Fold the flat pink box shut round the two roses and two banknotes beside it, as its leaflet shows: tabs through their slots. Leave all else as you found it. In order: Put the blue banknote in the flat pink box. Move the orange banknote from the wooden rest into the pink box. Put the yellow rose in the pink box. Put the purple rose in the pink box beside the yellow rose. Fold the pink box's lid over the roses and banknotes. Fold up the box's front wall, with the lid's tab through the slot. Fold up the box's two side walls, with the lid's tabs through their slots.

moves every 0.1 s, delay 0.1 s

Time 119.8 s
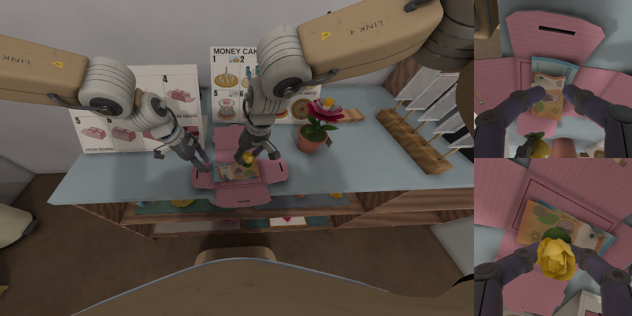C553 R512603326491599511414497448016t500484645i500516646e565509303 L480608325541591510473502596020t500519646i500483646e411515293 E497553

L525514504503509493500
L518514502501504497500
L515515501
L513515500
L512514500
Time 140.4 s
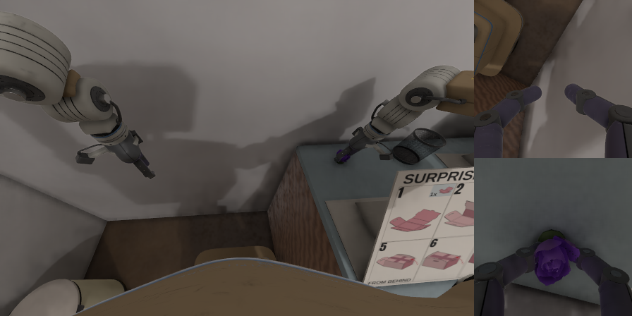C553 R604623343494599512408500460013t500485646i500515646e625530287 L438598314499599511438491578024t500521646i500480647e398501280 E497553

hold
hold
R499499499
hold
hold
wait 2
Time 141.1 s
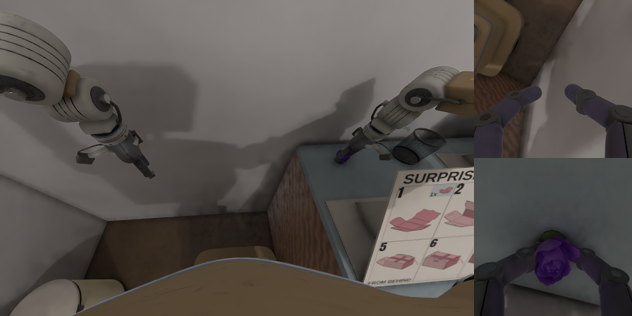C553 R604623343494599512408500460012t500486646i500515646e625531287 L438598314499599511438491578024t500521646i500480647e398501280 E497553

R499498498
R499496498
R499494499
R499486499
R499476499
R496466497500499500500
R488462495
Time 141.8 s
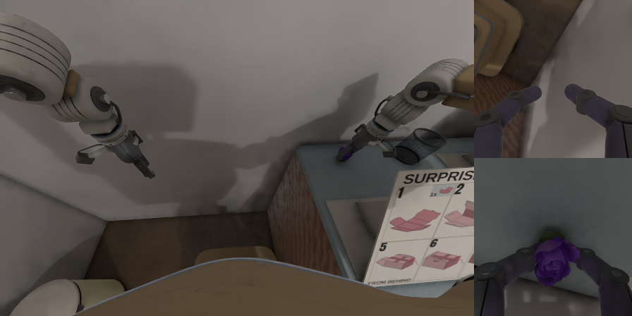C553 R604618343494599512408500460012t500486646i500515646e625528286 L438598314499599511438491578024t500521646i500480647e398501280 E497553

R470468491500498500500
R453479486500496500500
R444486483500495500500e482487513
R441487482500496500500e478487516
R441487482499496500500e474490519
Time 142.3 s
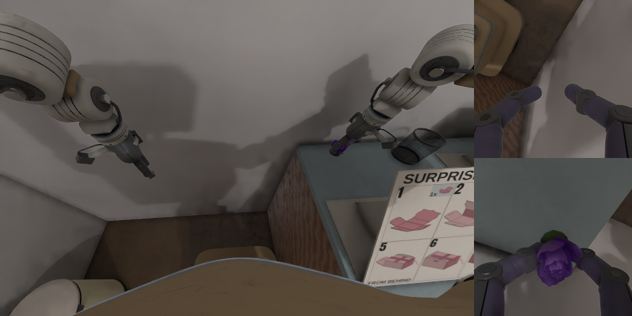C553 R586604338494599513410500456012t500486646i500515646e622521287 L438597314499599511438491578024t500521646i500480647e398501280 E497553

R441487482499495500500e469488520
R441487482499495501500e463481518
R442487482500496501500e461481516
R446488483500496501500e460487515
R449489484499496501500e462490513
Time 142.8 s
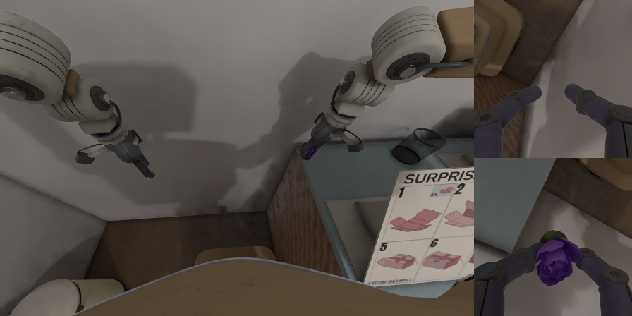C553 R556598329494599512414501449012t500486646i500515646e606512296 L438597314499599511438491578024t500521646i500480647e399501280 E497553

R462491488499497501500
R475494491500498500500
R488496495
R496498498500499501500
hold
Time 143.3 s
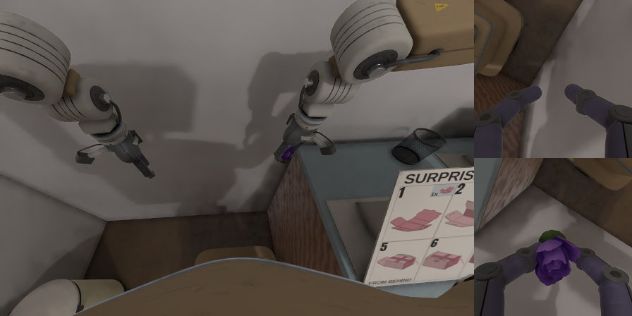C553 R539595323493599512416501445012t500486646i500515646e592508300 L438597314499599511438491578024t500521646i500480647e399501280 E497553

hold
hold
hold
R501499498
R502499498
R502499499
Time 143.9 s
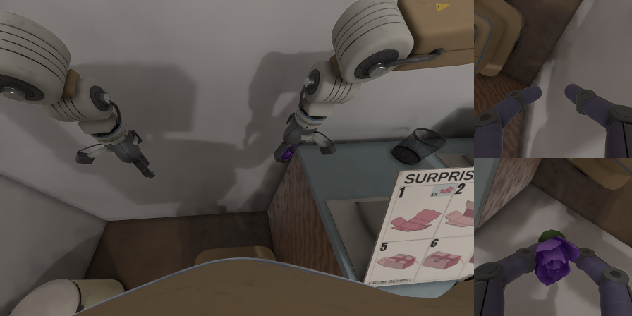C553 R539595323492599511417500445012t500486646i500515646e593509300 L438597314499599511438491578024t500521646i500480647e399501280 E497553

hold
hold
hold
B498500500
B492500500
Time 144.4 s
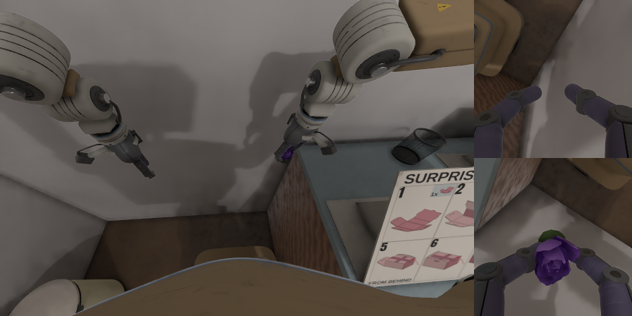C553 R539595323492599511417500445012t500486646i500515646e593509300 L438597314499599511438491578024t500521646i500480647e399501280 E497553

B483500500
B473500500
B464500500
B456500499
B449500499
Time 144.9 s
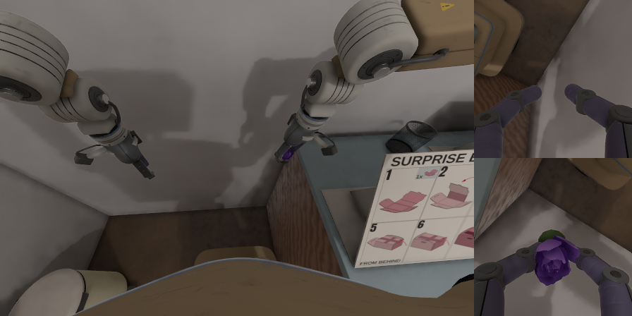C553 R539595323492599511417500445012t500486646i500515646e593508302 L438597313499599511438491578024t500521646i500480647e398501281 E497553

B442500500
B436500500
B432500499
B429501499
B427501500
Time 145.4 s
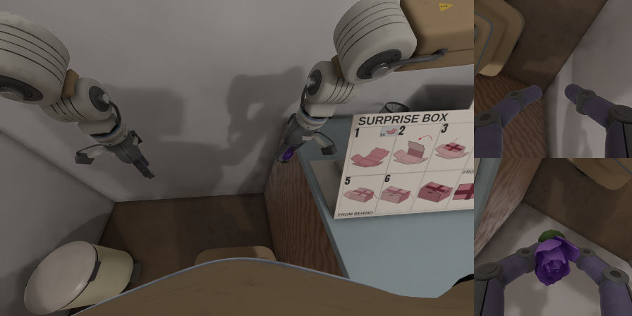C553 R539595323492599511417500445012t500486646i500515646e593509303 L438597313499599511438491578024t500521646i500480647e398501283 E497553

B428500500
B428500499
B431500499
B433500499
B438500500
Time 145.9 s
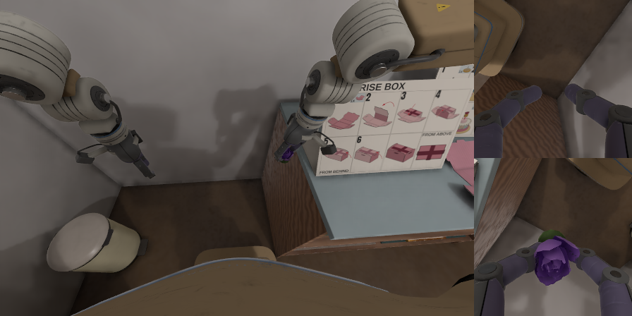C553 R539595324492599511417500445012t500486646i500515646e593509304 L438597314499599511438491578024t500521646i500480647e398501284 E497553

B443500500
B450500500
B458500499
B467500500
B475500500
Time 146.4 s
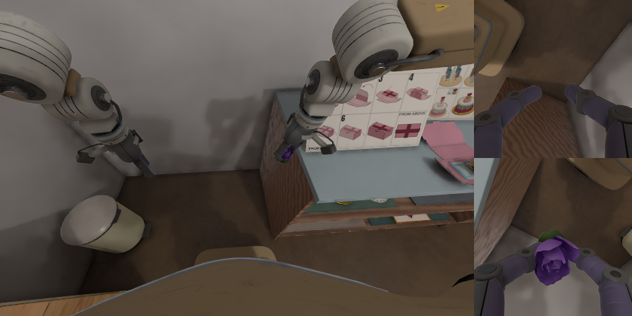C553 R539595324492599511417500445012t500486646i500515646e593509303 L438597315499599511438491578024t500521646i500480647e399501283 E497553

B485500500
hold
B499497500
B500493500
B499487501
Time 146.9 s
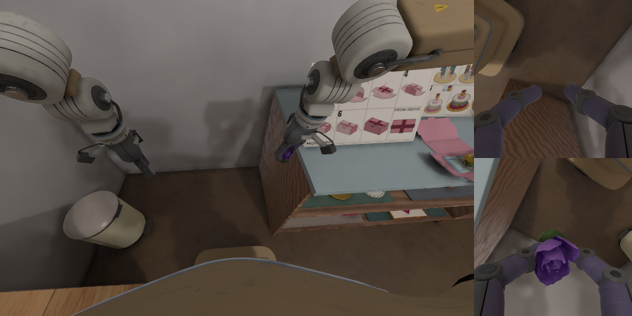C553 R539595324492599511417500445012t500486646i500515646e593509300 L438598314500599510438492578024t500521646i500480647e399501280 E497553

B498481501
B497476501
B497471501
B497467501
B496462501
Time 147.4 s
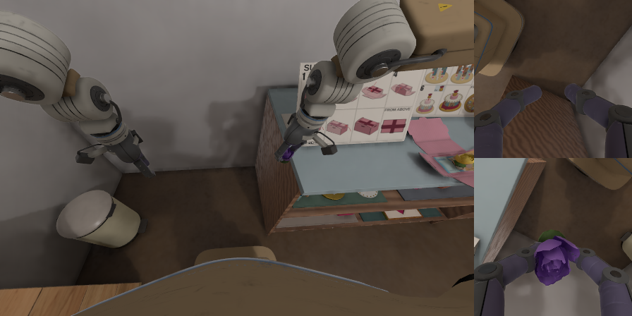C553 R539595324492599511417500445012t500486646i500515646e592509300 L438597314499599511438491578024t500521646i500480647e397501280 E497553

B495456502
B494453502
B494448502
B494445502
B493441502
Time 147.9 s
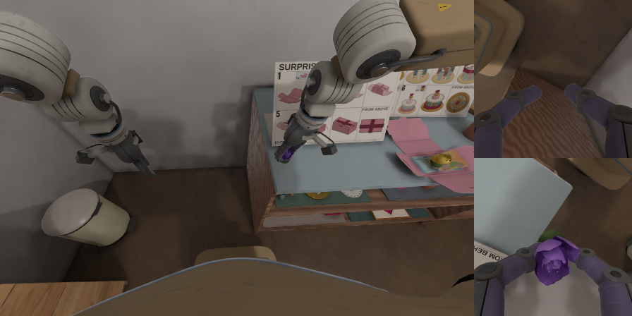C553 R539595323492599511417500445012t500486646i500515646e591509300 L438597314499599511438491578024t500521646i500480647e396501280 E497553

B493437502
B493434502
B492431503
B492430503
B492429503
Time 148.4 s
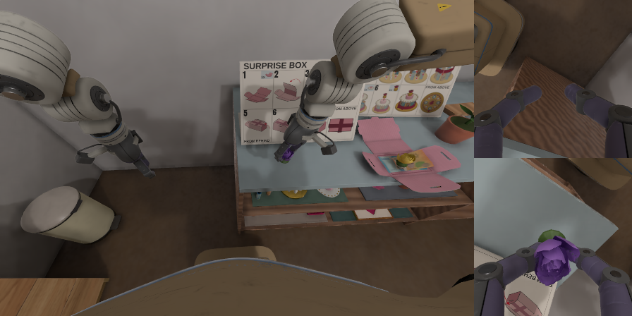C553 R539595323492599511417500445012t500486646i500515646e590509300 L438597314499599511438491578024t500521646i500480647e395501280 E497553

B491425503
B491424503
B492425503
B492424503
B491424503
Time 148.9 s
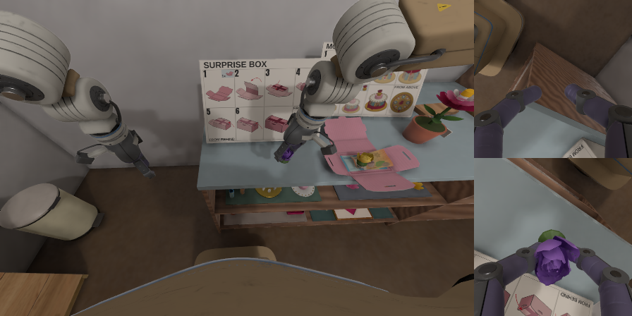C553 R539595324492599511417500445012t500486646i500515646e589509300 L438597314499599511438491578024t500521646i500480647e394501280 E497553

B491423503
B491425502
B492428502
B492429503
B492431503
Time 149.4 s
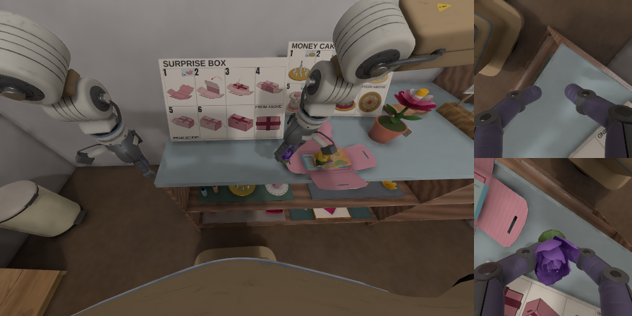C553 R539595324492599511417500445012t500486646i500515646e589509300 L438597314499599511438491578024t500521646i500480647e395501280 E497553

B492432503
B493434502
B493439502
B493442502
B494447502
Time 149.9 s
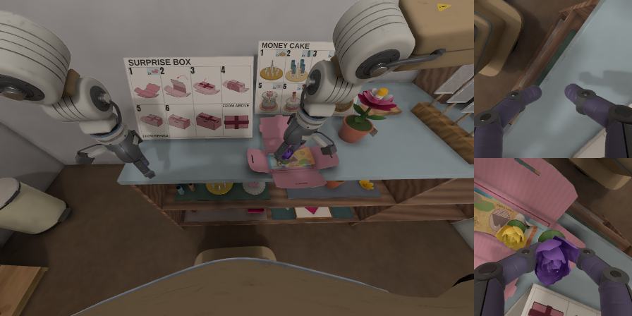C553 R539595324492599511417499445012t500486646i500515646e590509300 L438597314499599511438491578024t500521646i500480647e395501280 E497553

B494450502
B495453502
B495458502
B496463501
B496468501
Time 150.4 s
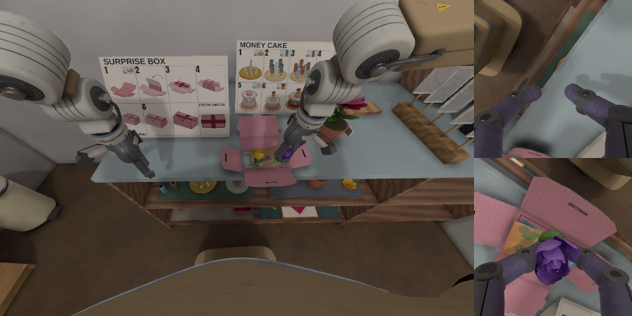C553 R539595324492599511417499445012t500486646i500515646e590509300 L438597314499599511438491578024t500521646i500480647e396501280 E497553

B497473501
B497477501
B498483501
B499488501
B500494500
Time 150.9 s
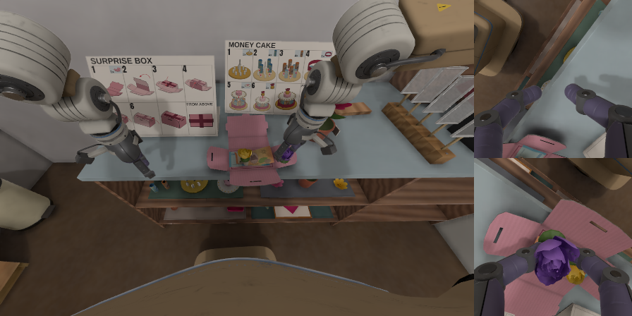C553 R539595324492599511417499445012t500486646i500515646e592509300 L438597314499599511438491578024t500521646i500480647e397501280 E497553

hold
hold
hold
hold
hold
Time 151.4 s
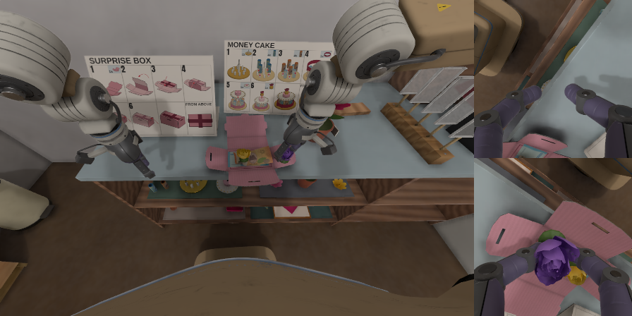C553 R539595323492599511417500445012t500486646i500515646e593509300 L438597314499599511438491578024t500521646i500480647e399501280 E497553

R496503507500495500500
R490507515500490500500
R484512523500486500500
R480514528501483500500
R479515530501481500500
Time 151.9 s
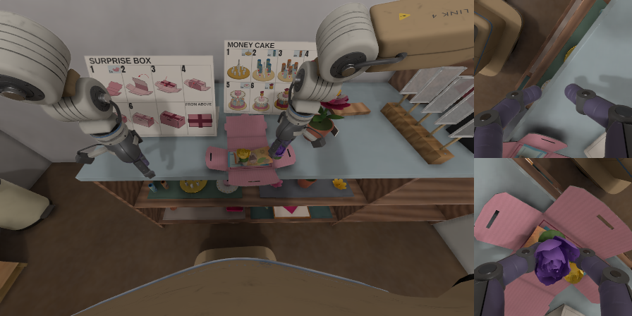C553 R534599331491599509426499433012t500486646i500515646e588511302 L438597314499599511438491578024t500521646i500480647e399501280 E497553

R479516529501481500500
R483520524501484501500
R488524517501488501500
R494528509501494500500
R498529503501498500500
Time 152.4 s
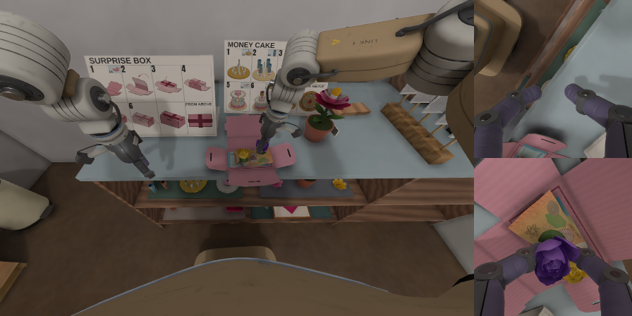C553 R525610343488599506448499415012t500486646i500515646e575519307 L438597314499599511438491578024t500521646i500480647e399501280 E497553

R500523499
R501516499
R501510499t500497500i500502500
R501507498t500484501i500514501
Rt500477500i500523500
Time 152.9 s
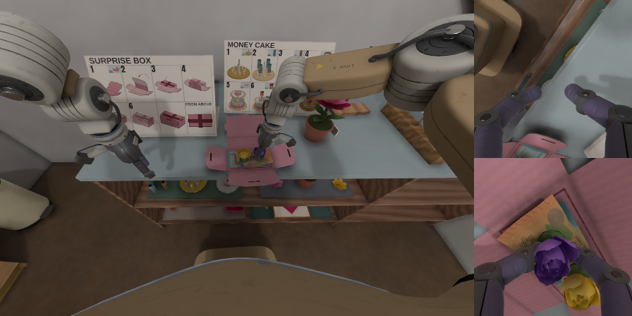C553 R525620344488599507448500415017t500483646i500517646e572527308 L438597314499599511438491578024t500521646i500480647e399501280 E497553

R501500499t500479500i500521500
Rt500489500i500513500
Rt500496500
hold
hold
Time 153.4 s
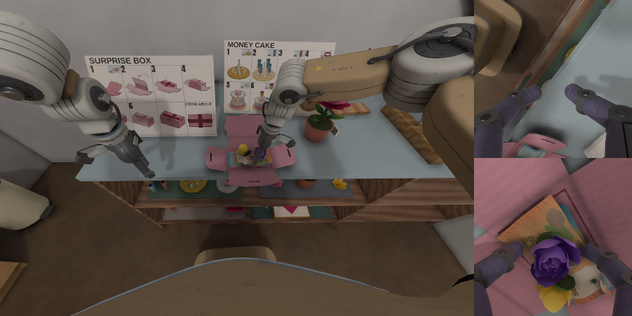C553 R525621344488599507448500415062t500460646i500539647e572527309 L438597314500599511438491578024t500521646i500480647e399501280 E497553

hold
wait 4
R501498498
R501496498
R501494499
R501488499
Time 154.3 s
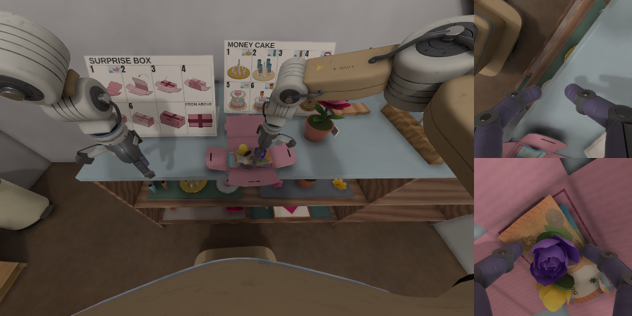C553 R525620344488599507448500415062t500460646i500539647e573527308 L438597314499599511438491578024t500521646i500480647e399501280 E497553

R500481499e498488498 L502499500t500495500i500505500
R500474499e497481496 L508500503501503498500
R501469500500501501500t500505500i500495500e501480495 L516501508501506495500t500494500i500505500
R503472510501506504500e507490497 L526503515502509492500t500495500i500505500
R505478523502513508500t500505500i500495500e512498499 L535505522502512489500t500495500i500505500
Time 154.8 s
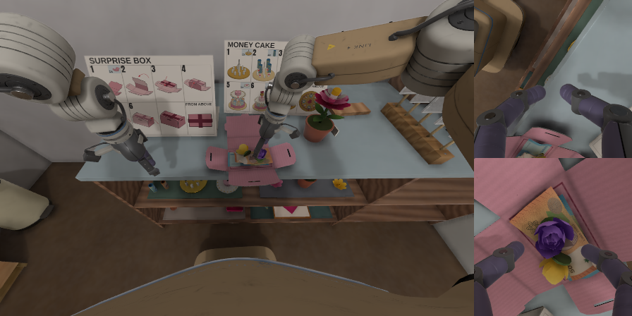C553 R525608345487599508447500415058t500463646i500537647e574520307 L443598317505599511442493582013t500515646i500485647e399502281 E497553

R507490533503520512500i500497499 L542507526503515487500t500495500i500505500
R507497540505524515500t500505499i500492499 L546507529503517486500t500495500i500505500
R508500544506526516500t500503499i500496499 L549507530504518485500t500495500i500505500
R508500544506526517500t500505499i500493499 L549507530504518484500t500495500i500505500
R507500543505526517500t500499500i500502500 L547507529504517484500t500497499i500504499
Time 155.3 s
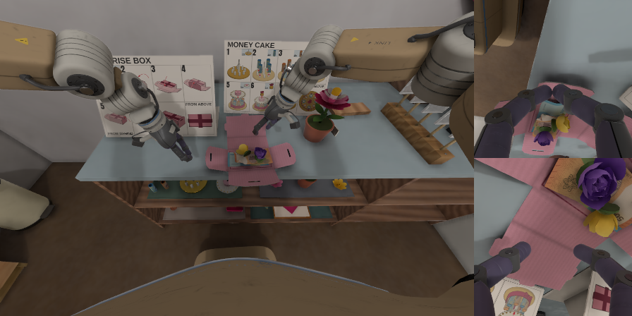C553 R527605365470593523420488441044t500469645i500529646e582524307 L466602331531594510467500595000t500507646i500492647e405511289 E497553

R506500543505526516500i500503501 L546508528504516485500t500488494i500517492
R506500540506525515500 L540507524503514487500t500493497i500510496
R505500538506523514500 L534507519503512489500t500496499i500506498
R505500534505521513500 L527509511502507493500t500497499i500505498
R503500530505519512500 L522512505
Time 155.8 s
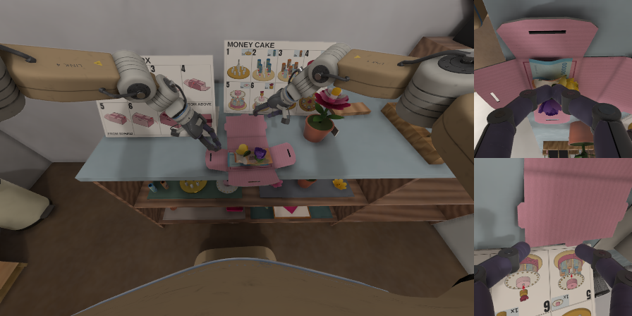C553 R530606387461580545408468478047t500468646i500531647e585535308 L487607344553585503493500600000t500506646i500493647e416524297 E497553

R502500524504516510500 L519513501t500497498
R502499518503512507500 L515511500
R501499510502507504500 L508506499
hold
R499498498 Li500504498
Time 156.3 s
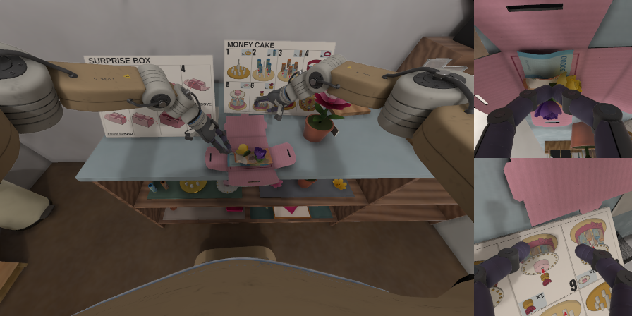C553 R531606398462573557410456497047t500468646i500531647e582542308 L495612345554584503493500600000t500506646i500493647e424530299 E497553

hold
hold
Lt500497499
R499498497 L499498498
R499498496 L498498498t500498498
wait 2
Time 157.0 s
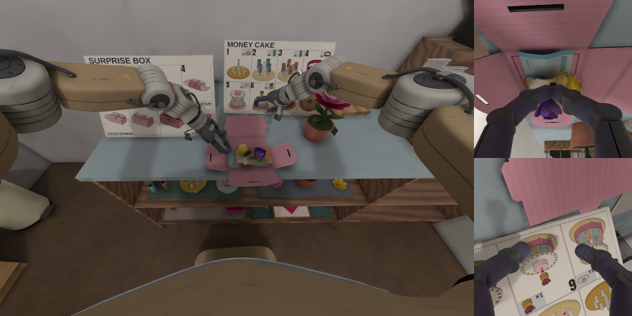C553 R531606398462573557410456497047t500468646i500531647e582542308 L495612345554584504493500600000t500506646i500493647e424530299 E497553

hold
Lt500497499
R499502498 L500503499
R499508498 L500510499
R500513498 L500517499
R501514499 L500519499
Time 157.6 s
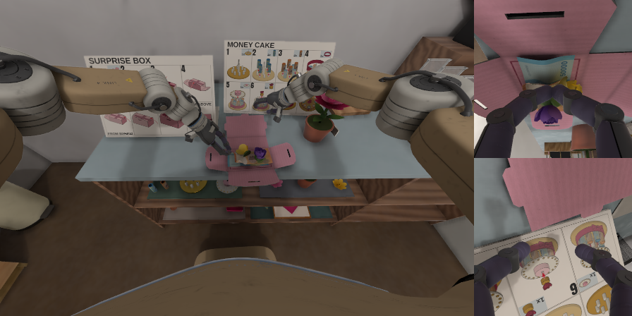C553 R531608398462573557410456497047t500468646i500531647e581543309 L495615345554584503493500600000t500507645i500493646e424532300 E497553

R501515499 L500518499
R500514498 L500514499
R500510497 L500510499i500503498
L500508498t500493497i500510495
R500499498 L500505499t500483491i500524486
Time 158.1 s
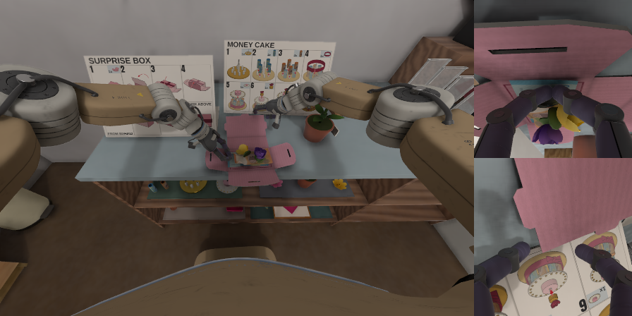C553 R531616398462573557410456497047t500468646i500531647e579548308 L495623346554584503493500600000t500506645i500493646e426538300 E497553

Lt500476485i500535476
L499504497500500500500t500476485i500535476
hold
Lt500476486
hold
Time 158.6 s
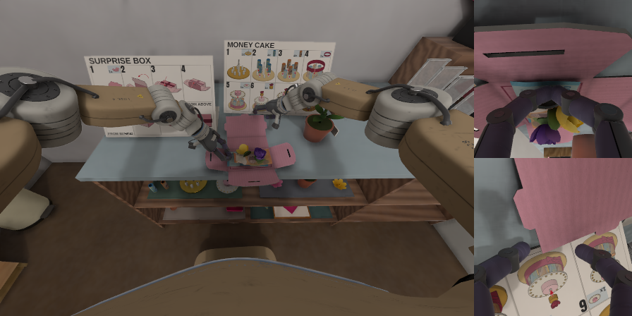C553 R531616399462573557410456497047t500468646i500531647e579548308 L495624346555583504493499600000t500504644i500494645e426539300 E497553

Li500535476
R497499498500500502500 Lt500476486
R492501498500500504500
R488501497500499505500
R487498495500498505500 Li500536476
R490488493501493502500
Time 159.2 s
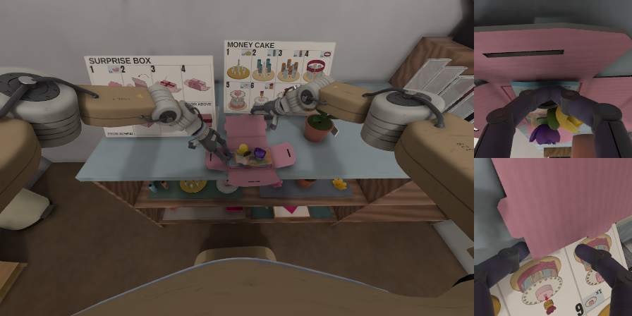C553 R528617398458571557413451496047t500468646i500531647e578550308 L495624346555583505493499600000t500504644i500494645e426539300 E497553

R495476488501486498500
R499467482502481494500
R501464478502479493500t500501501e515468499
R502465474502478492500t500500501i500502500 Le506502502
R502467471502478492500
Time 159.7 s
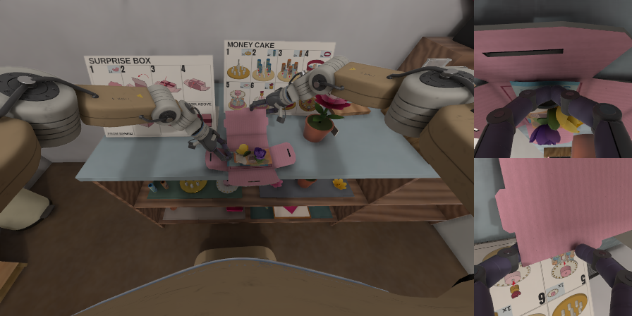C553 R526603391448572545415457470049t500466646i500532647e584541308 L495624346555583504493499600000t500504644i500494645e426539300 E497553

R501471468502479493500t500495500i500506500
R500474466501480493500t500494500 L499504497
R500477463501481493500t500490499i500509500
R500481462502482493500t500492499
R500485461503483492500t500489499i500509500
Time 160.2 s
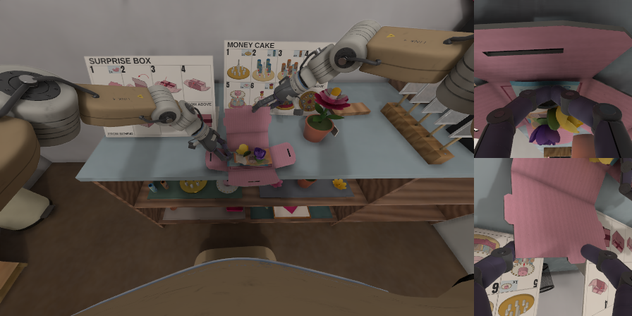C553 R526591374444578529426470440066t500457646i500539647e593526305 L495624346555583504493499600000t500504644i500494645e426538300 E497553

R499488460504484492500t500492499
R498492457506485491500
R498497457508488490500
R497501456509490490500t500488500i500513500
R496506457509492491500t500485500i500514500e506489493
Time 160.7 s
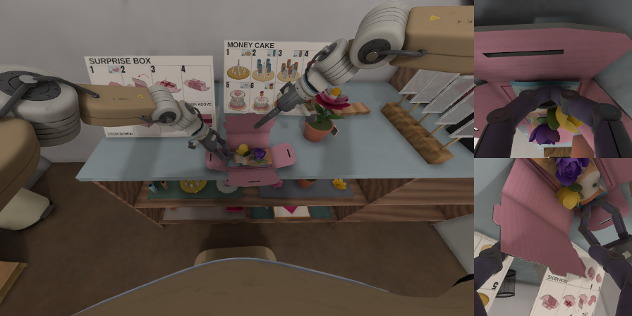C553 R526587353451583525440489420084t500446645i500547647e602518300 L495624346555583504493499600000t500504644i500494645e426538300 E497553

R497510459509492491500t500487499
R499514461509491490500t500494499
R501518463510490489500t500499500
R503523465511490489500t500502501
R505526468511490489500t500504501
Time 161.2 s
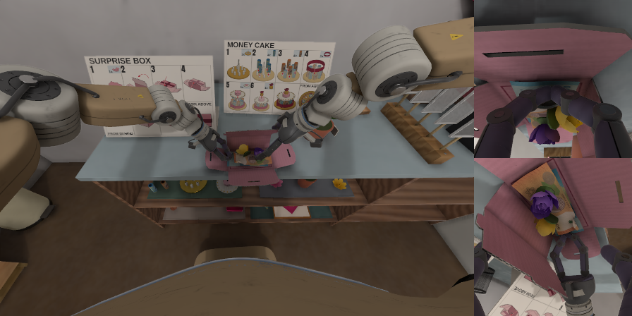C553 R526594333461586534454514412114t500430644i500560647e603514298 L495624346555583504493499600000t500504644i500494645e426538301 E497553

R505527472511491489500t500505501
R505526478510491490500t500506501e478507511
R505526484509492491500t500506501
R504523489508494492500t500506501
R502519492507498493500t500506501
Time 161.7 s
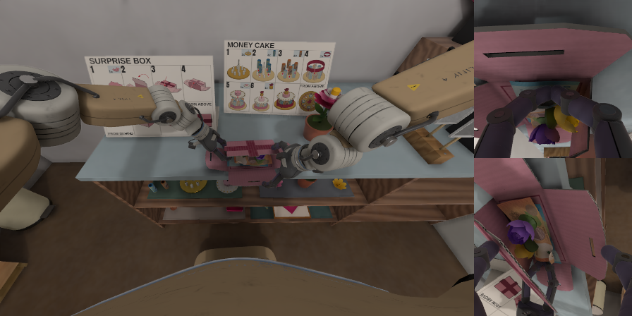C553 R529609322470584545473538411108t500435645i500560647e594517303 L495624347555583505493499600000t500504645i500494645e426538301 E497553

R498514494506504494500t500506501
R494508498505511496500t500505501
R491503501504516497500t500504501
R490500502502519499500
R491498502498519500500
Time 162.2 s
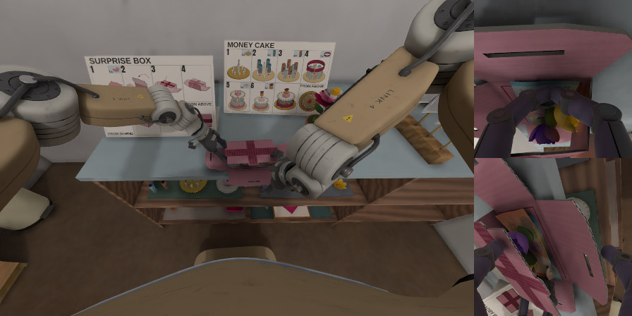C553 R528614321484581556464548420103t500440646i500560647e569518307 L495624346555583505493499600000t500504645i500494646e426538301 E497553

R492496502493517502500
R493494502490515504500
R493493502489515505500
R493493503488515505500t500501500
R493494504488515506500
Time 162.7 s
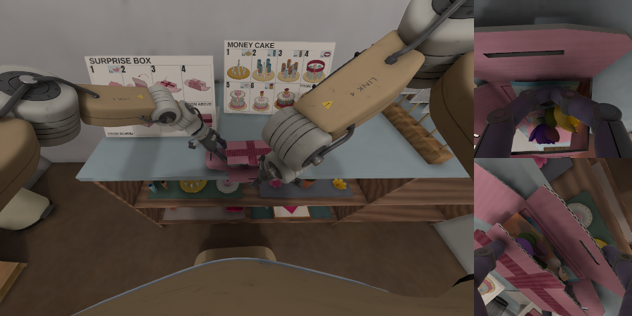C553 R524613323496588547439535429103t500440646i500560647e563516305 L495624347555583505493499600000t500504645i500494646e426538301 E497553

R494494505488515507500t500501500e515498501
R495494505489514507500t500500501
R495493505490514506500t500500501
R495494506490515506500t500499500
R495493509491516504500t500500499
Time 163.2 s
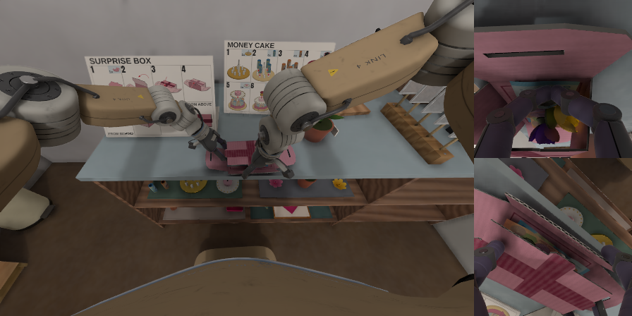C553 R521610325496596529419514443104t500440647i500560647e569515306 L495624347555583505493499600000t500504645i500494646e426538301 E497553

R495491513491516501500i500501499
R495490515492515499500
R495492516493513498500
R497494513495509499500
R498496506498505500500
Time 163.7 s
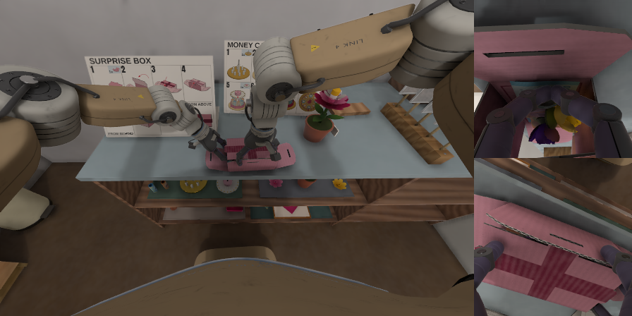C553 R519607332502599515407507464103t500439646i500559646e565516306 L495624346555583504493499600000t500504645i500494646e426538301 E497553

R500498501i500502500
Ri500502500
hold
R500500499500501501500t500499500i500502500
R501501498499502504500
R501502497498503505500
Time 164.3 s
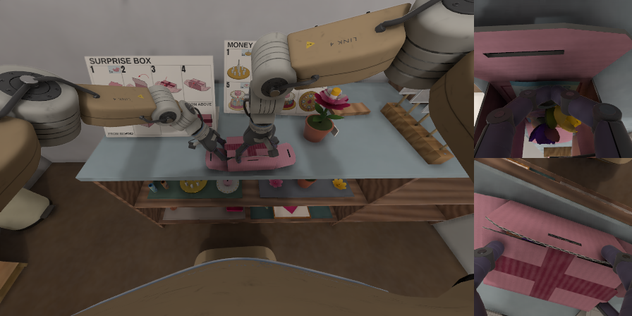C553 R519606333502599514406506466104t500440646i500560647e564516305 L495624346555583504493499600000t500504645i500494646e427538301 E497553

R501502497498503505500
R500501497499505504500
R500501496500507503500t500500501
R499500496500506502500
hold
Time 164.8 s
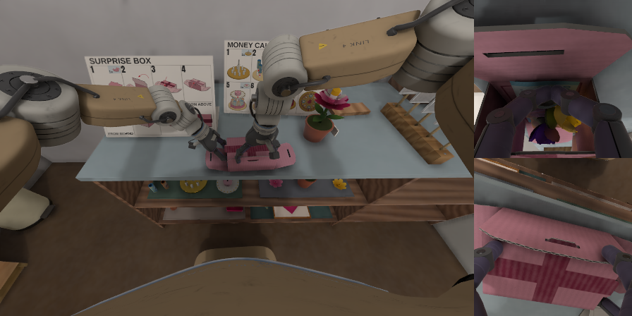C553 R519607332495599512404499473106t500438646i500561647e569518306 L495624346555583504493499600000t500504645i500494646e426538301 E497553

R500500498t500502500
hold
hold
R500491498t500502500 L496496497
R502482498 L492489496i500535476
R512482499500494501500 L486481497500500501500t500485491i500526484
